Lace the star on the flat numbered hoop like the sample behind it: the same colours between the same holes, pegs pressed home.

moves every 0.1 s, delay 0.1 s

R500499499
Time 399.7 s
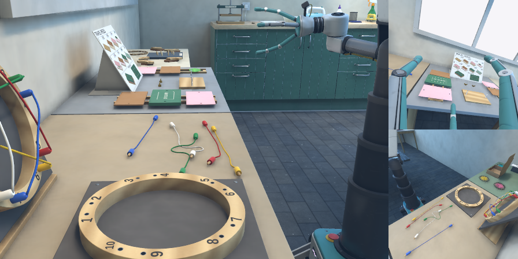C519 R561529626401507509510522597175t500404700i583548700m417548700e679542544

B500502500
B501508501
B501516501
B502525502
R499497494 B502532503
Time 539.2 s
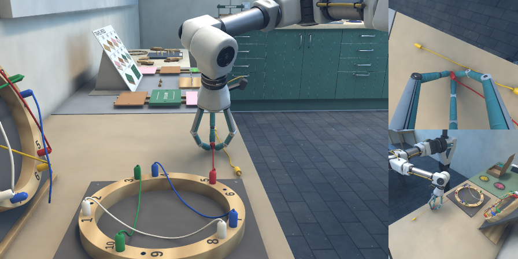C519 R512593486501591542498542409014t500484699i511506698m490506699e577504511

R500483499t500502500
R501489499
hold
Ri498499500
Rm502499499
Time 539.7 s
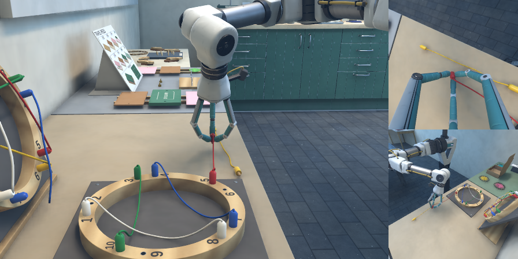C519 R512587486501591542498542409012t500485699i510506699m491505699e578504512

hold
Ri498499499
Rm502499500
R501493498500499501500t500506498i493496497m507496498
R501482496500498502500t500511496i487493495m513492495
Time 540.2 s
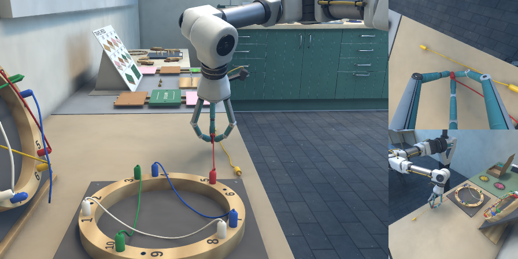C519 R512587486501591542498542409012t500485699i510506699m491505699e578504512

R502465492499492506500t500514495i483491493m517490493
R503449487497483511500
R504439483496475516500i484490493
R504435480497471519500
R501435476500471519500
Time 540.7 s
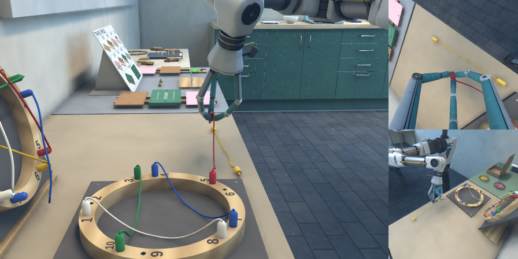C519 R511566480474590535516539409008t500487698i508505698m492505698e594504515

R497437471503471519500m516491493
R493439465505472517500
R490443459507472515500
R485448453509473513500
R479456447510474510500
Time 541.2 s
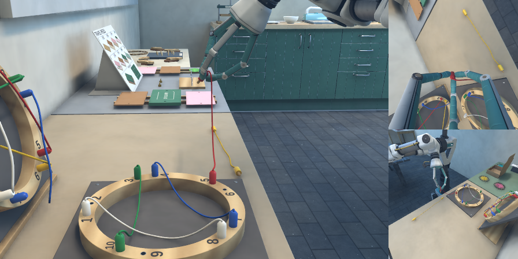C519 R506541466442578523539552424008t500487698i508505698m493505698e602505516

R473465442512476507500e457474492
R469474439513477504500e445466486
R464483437514477500500e438462479
R460492437514478495500e433464471
R456501440514478491500e433471465
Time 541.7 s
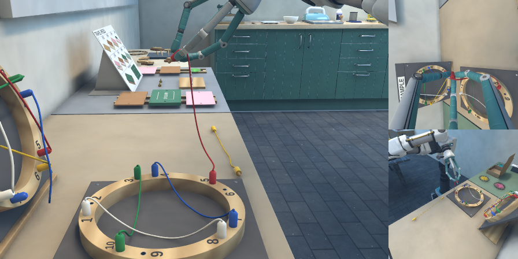C519 R491528439430570513559567454008t500487698i508505698m493505698e579491511

R454510443514478487500e436477461
R453518447513478484500e440484458
R453525452512478480500e444490456
R454533458511477477500
R456540465510477475500
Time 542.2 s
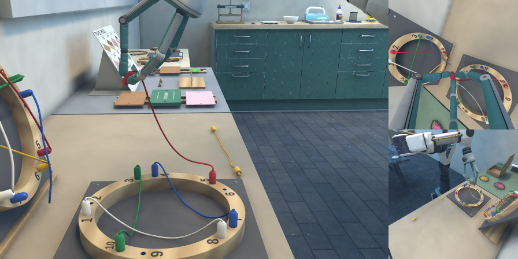C519 R469538413450586507586551496008t500487698i508505698m493505698e544479487

R460546471508476474500
R465551477506476473500
R471554483504477472500
R477554488502478473500
R484549492500481477500
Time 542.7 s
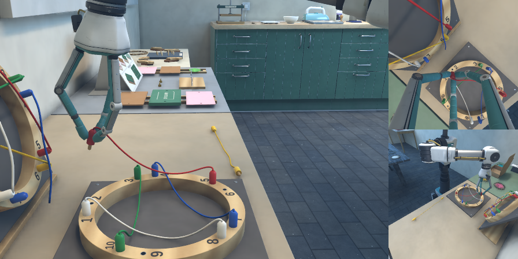C519 R456562403490599504594508532008t500487698i508505698m493505698e524490465

R491541495499486483500
R497530496500491490500
R501520497500496496500
R503511498
R503506499
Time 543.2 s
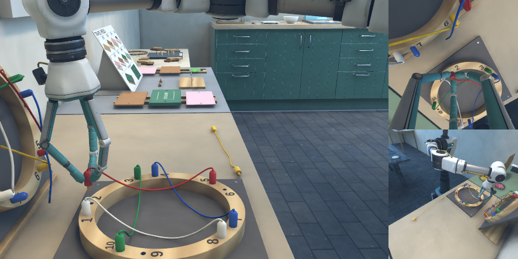C519 R455576401506600503589493545008t500487698i508505698m493505698e518498457

R502502499
hold
hold
Rt500512496i485489493m516490493
hold
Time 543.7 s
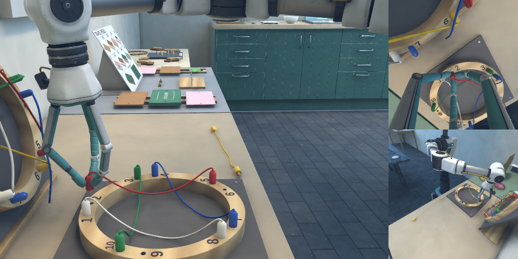C519 R455577401506600503589493545008t500487698i508505698m493505698e518499457

hold
hold
hold
R501502499500500499500
R501505499500500498500
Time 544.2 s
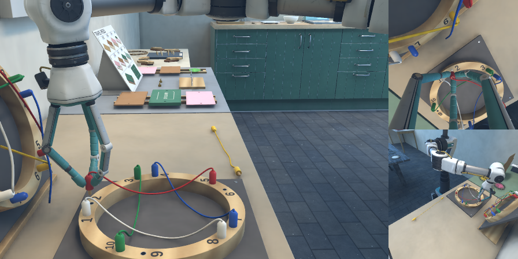C519 R455577401506600503589493545008t500487698i509505698m493505698e518499457

R501507499
R501507499500500498500
R501506499
R501505499
R501504499
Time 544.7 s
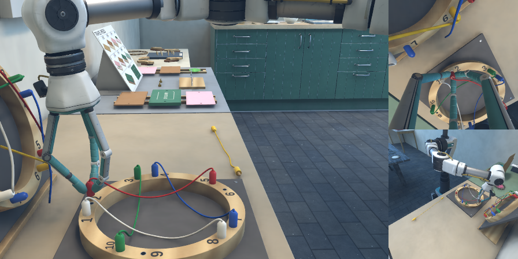C519 R455580401509600503589491545008t500487698i509505698m493505698e518501455

R501505499
R501505500
R501506500
hold
hold
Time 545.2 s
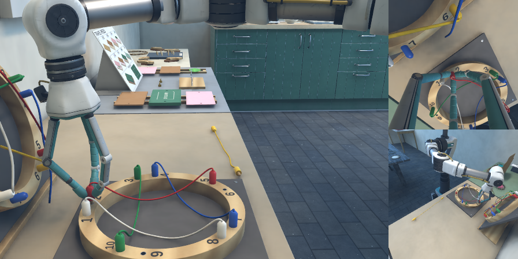C519 R455582401509600503589491545008t500487698i509505698m493505698e518502455

hold
hold
R502502500i484490493m515490493
R502502500
R502502500
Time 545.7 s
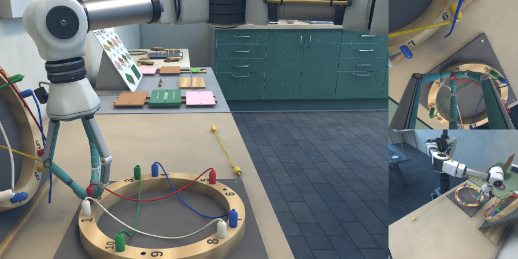C519 R455582401509600503589491545008t500487698i508505698m493505698e518502455

hold
hold
R500500499t500506498i492495497m507495497
R500497499t500501500i500499500m500500501
R500493499500500502500t500499500i501500500m499500500
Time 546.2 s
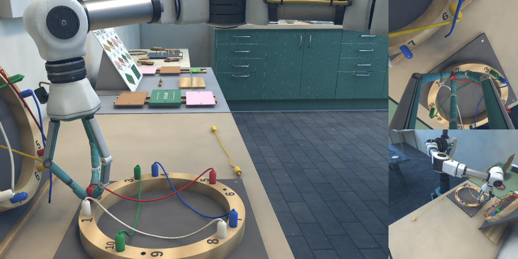C519 R455582401509600503589491545009t500486698i508505698m493505698e518502455

R501488499499500505500
R502484500498500507500
R502484499497500507500
R502489500i501500500m499501500
R501495499499500502500i502501501m496502501
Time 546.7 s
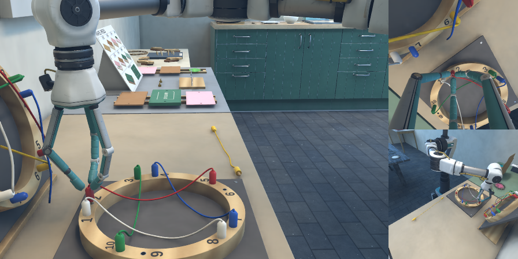C519 R454577401500600500589500545011t500485698i510506698m491505698e520499461

Rt500500501i503502501
Ri500500501m501499501
Rt500503501i497498501m503498501
Rt500504500i496498500m504498500
Rt500505500i495497500m505497500
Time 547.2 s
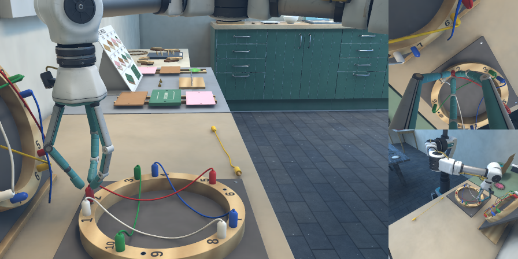C519 R454577401500600500590500545010t500487700i510505700m491505700e520499461

Rt500505500i495497500m505497500
Rt500505500i496497500m505497500
Rt500505500i495497500m505497500
Rt500505500i494497499m506497499
Rt500506500i493497499m506496499
Rt500507499i493496498
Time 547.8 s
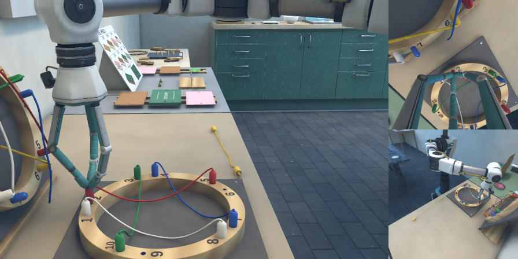C519 R454577401500600500590500545000t500494701i505503701m495503701e520499461

Rt500504499i495497498m505497498
Rt500509497i489493495m512493495
Rt500510496i488493494m513492494
R502502499i488493495
R502506500
R502510500
R502514501
R502516501
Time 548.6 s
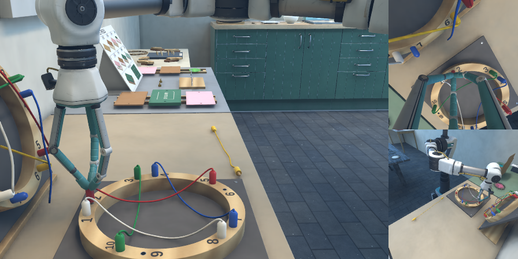C519 R454578401499600500590501545000t500495700i505503701m496503701e520500461

R502518501t500509497
hold
hold
hold
hold
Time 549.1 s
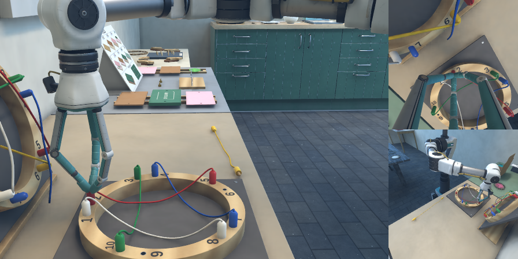C519 R454579401499600499590501545000t500496700i505504701m496504701e520501461

hold
R501506500
R500499499t500507498i490492496m511492495e500495498
R500498499t500503499i494495497m506495497e500496499
Rt500494499i503500498m497500497
R501498499t500489500i509503499m491504498
Rt500489500i510504499m491504499
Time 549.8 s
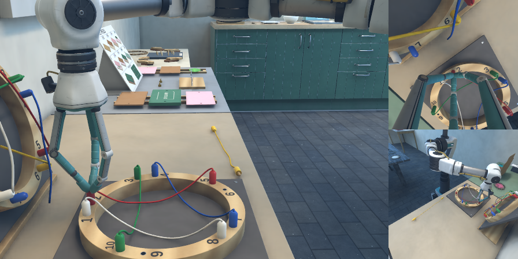C519 R454579401500600500589500545000t500494699i505504700m495504701e520500461

Ri507504500
R502498499t500498500i502501500
hold
R501500499
R501505499
R501510499
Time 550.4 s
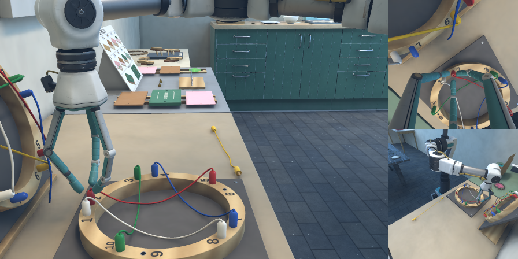C519 R454579401500600500590500545020t500484700i514508699m486508700e520499461

R501511499
R501508499
R501504499
hold
R501500500
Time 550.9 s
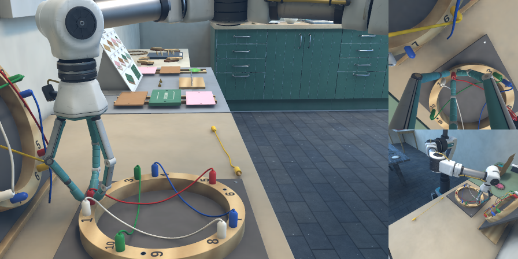C519 R454583401500600500589500545020t500484700i514508699m486508700e520501461

Rt500503500i497499500m503498500
Rt500502499i497499499m503498499
Rt500503499i496498499m504497499
Rt500500501i500499500m501500500
Rt500502500i497498499m503498499
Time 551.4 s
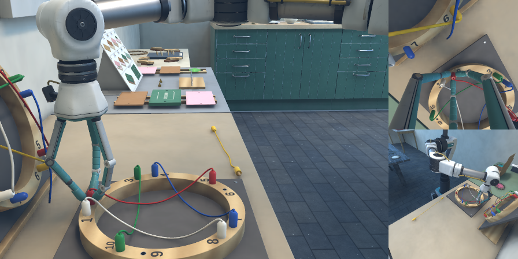C519 R454583401500600500589500545013t500486699i511506699m489506699e520501461

hold
Rt500503499m504498499
hold
R501498499
R501496499
R501494499
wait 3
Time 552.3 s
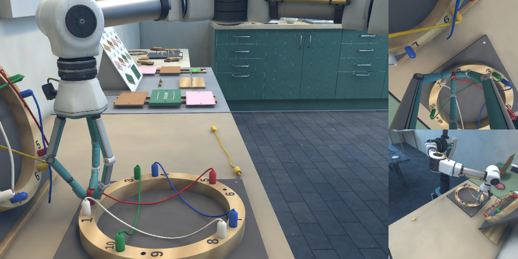C519 R454582401500600500590500545012t500488699i510506699m489506699e520501461

hold
R503487500t500501500i498499500m502499500
R505475502501499502500t500499500i500500501m501500500
R515463509503495511500i501501500m499501500
R527460516505490521500t500495500i505503500m494503500
R539466523508485529500t500495500i505503500
R545476527510482532500
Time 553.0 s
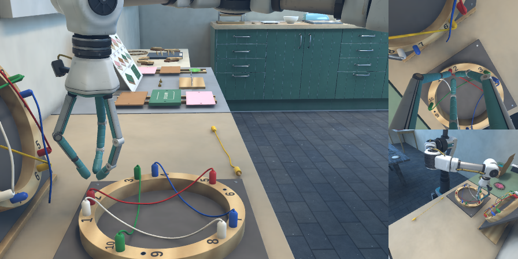C519 R457572404488599503586509550015t500486699i511507699m488507699e525494469

R549486530512481533500
R551492532514480531500
R555496535515480527500e558504552
R557499538515480522500e566511551
R558501542514479514500e583521554
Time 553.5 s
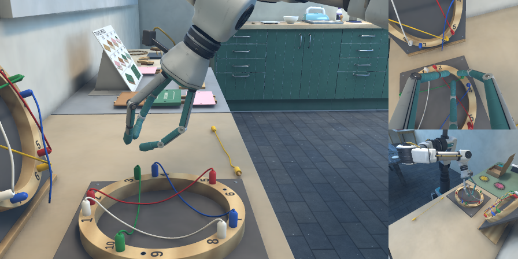C519 R475564419440580509556534575022t500482699i515509699m485509699e548490495

R557503544513478505500e601532553
R554504545509477495500e615542544
R550507545506477486500e618545528
R544510542501476479500e603544515
R537511540496475474500
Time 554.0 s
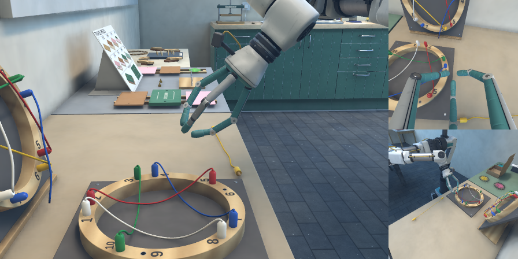C519 R500566439435576499525522594022t500482699i515509699m485509699e592504515

R532515537492474471500
R527520534489474470500
R521525528487475471500
R517528522487477473500
R514528514489482479500
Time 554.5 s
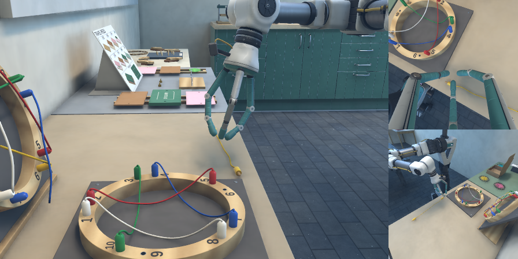C519 R517575454478593471498529596022t500482699i515509699m485509699e611512516

R511526507492487485500
R510520502495493492500
R508515499
R505508498
R503504498
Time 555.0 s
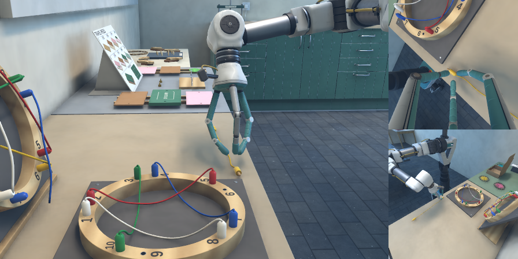C519 R524587457505591458489542590022t500482699i515509699m485509699e604510516

hold
hold
hold
R502507496
R504515493
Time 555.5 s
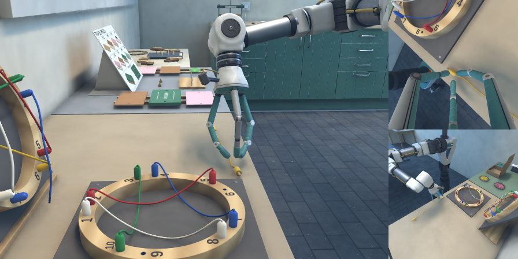C519 R524588457505591458489542590022t500482699i515509699m485509699e604510516

R504519492
R503515494
R503510496
R502505498
hold
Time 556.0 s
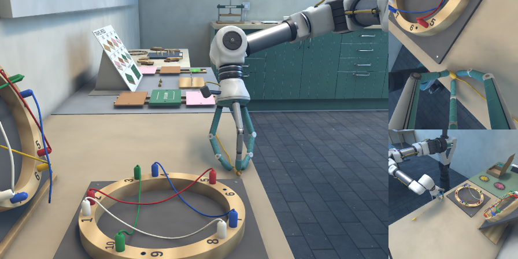C519 R525595455505591458489542590022t500482699i515509699m485509699e603510516

hold
R501500497t500500501
R501500496i501501501m499501501
R501500495
R501500495
hold
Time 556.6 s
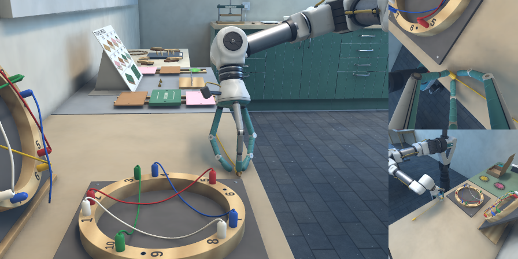C519 R525595454505591458489542590023t500482700i515509699m485508699e603510516

hold
Rm499501500
Rt500502499i496498500m504498500
hold
Ri496498500m504498500
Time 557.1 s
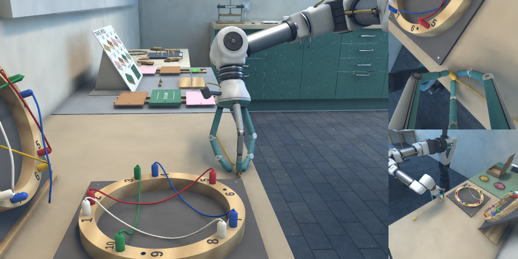C519 R525595453505591458489542590020t500482700i513508699m486508699e602510516

Rt500503499i498499499m502499499
Ri498499499m502499499
hold
R501497499
R501493499
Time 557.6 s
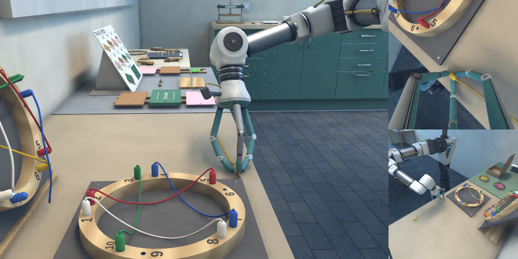C519 R525595453505591458489542590016t500483699i511507699m488506699e602510516

R501488499
R501482499i497499499m503499499
R501481499t500502500i498499499m502499499
R501483499
R501489499
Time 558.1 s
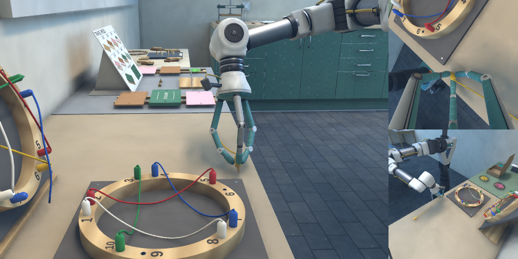C519 R525589453505591458489542590013t500486699i510506698m489506698e604509516

Ri498499500m502499500
hold
hold
hold
R505490497501500500500t500503499i496497498m504498498
R510479493503500502500t500508498i490494496m510495496e511504499
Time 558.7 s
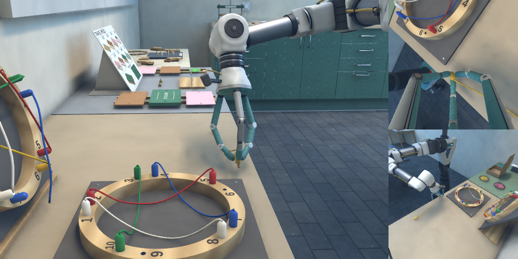C519 R525587453505591458489542590012t500486699i510506699m490506699e604509516

R517462485508500506500t500513495i484491493m516491493e518507500
R521450477515500511500t500513495i483491493m516491493
R520444467520500513500
R514447458521500512500i484490493m516490493
R502459450520500509500
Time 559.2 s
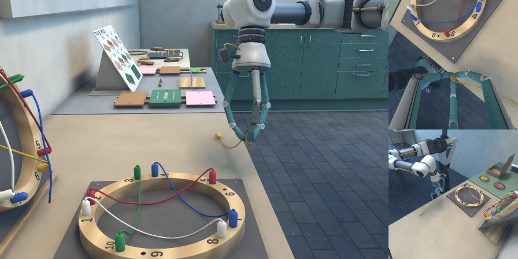C519 R531569445492597476485523596009t500488698i508506698m491506698e604508516

R490473443519499505500e407453484
R478490441517499501500e392449467
R470504442516499497500
R466518448514499494500e400476444
R467527455512498493500
